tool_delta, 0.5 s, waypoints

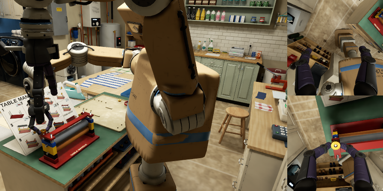R -457 543 843, 0 100 0, 62 0 79, 20, tips 0 -17 146, 0 20 146. L -215 205 439, 0 100 0, -20 0 98, 126, tips 0 75 146, 0 -74 147. Base. Camera 725, 2 38 93, 100 -4 0

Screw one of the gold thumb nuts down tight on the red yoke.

R500500500500499621486t500513495i500480492 L500500500 B501501500
